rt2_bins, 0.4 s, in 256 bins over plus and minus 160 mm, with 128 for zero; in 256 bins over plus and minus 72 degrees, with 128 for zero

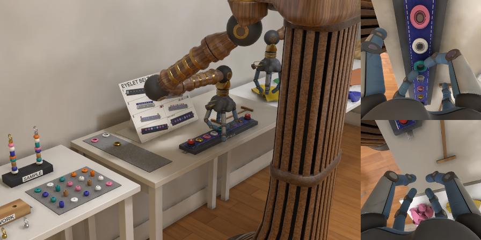R 318 -497 146, 0 0 -100, 37 -93 0, 42, tips 0 -31 179, 31 1 179, 0 31 179, -31 0 179. L 364 -103 36, 0 0 -100, 78 62 0, 29, tips 0 25 163, 115 0 177, 0 -24 163, -118 0 177. Base. Camera -726 1727 942, 55 -75 -38, -81 -59 1

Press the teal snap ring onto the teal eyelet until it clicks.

0 128 128 128 128 128 128 201 128 128 128 128 128 128 128 128 128 128 128 128 128 128 123 128 128 128 236 128 128 128 128 128 128 129 128 128 128 128 128 128 128 128
